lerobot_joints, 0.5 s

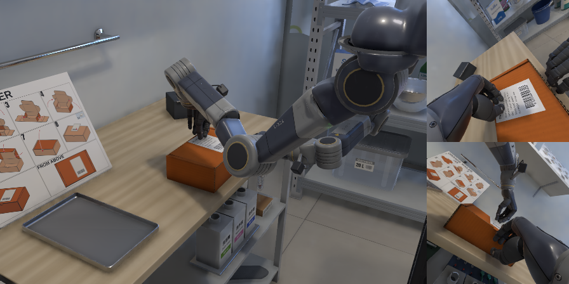R joints 55 24 -135 103 -63 -79 93, 413 -15 810, 67 1 -74, 74 1 67, 15, tips 15 32 124, 21 61 125, 4 62 126, -13 61 122, -28 64 109. L joints -3 50 -22 61 47 -86 -52, 560 -19 854, -1 2 -100, -18 98 2, 4, tips 15 -36 124, 21 -55 125, 4 -56 125, -12 -56 122, -27 -58 109. Torso joints 542. Base. Camera -32 956 1372, 45 -79 -43, -86 -50 2
{"right_j1.pos": 55.0, "right_j2.pos": 24.5, "right_j3.pos": -135.0, "right_j4.pos": 102.6, "right_j5.pos": -63.0, "right_j6.pos": -79.5, "right_j7.pos": 93.1, "right_grip.pos": 15, "right_thumb_x.pos": 14.9, "right_thumb_y.pos": 32.3, "right_thumb_z.pos": 124.4, "right_index_x.pos": 20.8, "right_index_y.pos": 61.4, "right_index_z.pos": 125.5, "right_middle_x.pos": 3.5, "right_middle_y.pos": 62.4, "right_middle_z.pos": 125.6, "right_ring_x.pos": -12.6, "right_ring_y.pos": 61.3, "right_ring_z.pos": 121.8, "right_little_x.pos": -27.7, "right_little_y.pos": 64.0, "right_little_z.pos": 109.1, "left_j1.pos": -2.5, "left_j2.pos": 49.8, "left_j3.pos": -22.5, "left_j4.pos": 61.1, "left_j5.pos": 47.3, "left_j6.pos": -86.4, "left_j7.pos": -52.4, "left_grip.pos": 4, "left_thumb_x.pos": 15.0, "left_thumb_y.pos": -36.3, "left_thumb_z.pos": 123.8, "left_index_x.pos": 21.3, "left_index_y.pos": -55.1, "left_index_z.pos": 125.1, "left_middle_x.pos": 4.3, "left_middle_y.pos": -55.8, "left_middle_z.pos": 125.1, "left_ring_x.pos": -12.1, "left_ring_y.pos": -56.1, "left_ring_z.pos": 121.9, "left_little_x.pos": -27.4, "left_little_y.pos": -58.4, "left_little_z.pos": 109.3, "t1.pos": 541.6, "forward.pos": 0.0, "left.pos": 0.0, "turn_left.pos": 0.0}

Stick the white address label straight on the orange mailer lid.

{"right_j1.pos": 55.0, "right_j2.pos": 24.5, "right_j3.pos": -134.9, "right_j4.pos": 102.6, "right_j5.pos": -62.9, "right_j6.pos": -79.4, "right_j7.pos": 93.1, "right_grip.pos": 15, "right_thumb_x.pos": 14.8, "right_thumb_y.pos": 32.4, "right_thumb_z.pos": 124.4, "right_index_x.pos": 21.1, "right_index_y.pos": 62.0, "right_index_z.pos": 125.7, "right_middle_x.pos": 3.5, "right_middle_y.pos": 61.8, "right_middle_z.pos": 125.3, "right_ring_x.pos": -12.6, "right_ring_y.pos": 61.2, "right_ring_z.pos": 121.4, "right_little_x.pos": -27.6, "right_little_y.pos": 63.2, "right_little_z.pos": 109.1, "left_j1.pos": -1.7, "left_j2.pos": 44.3, "left_j3.pos": -23.2, "left_j4.pos": 68.4, "left_j5.pos": 45.8, "left_j6.pos": -86.9, "left_j7.pos": -50.5, "left_grip.pos": 3, "left_thumb_x.pos": 15.0, "left_thumb_y.pos": -37.8, "left_thumb_z.pos": 124.3, "left_index_x.pos": 21.3, "left_index_y.pos": -56.1, "left_index_z.pos": 125.1, "left_middle_x.pos": 3.3, "left_middle_y.pos": -55.9, "left_middle_z.pos": 125.6, "left_ring_x.pos": -12.1, "left_ring_y.pos": -56.0, "left_ring_z.pos": 121.9, "left_little_x.pos": -27.3, "left_little_y.pos": -58.4, "left_little_z.pos": 109.4, "t1.pos": 541.4, "forward.pos": -0.2, "left.pos": 0.1, "turn_left.pos": 0.0}
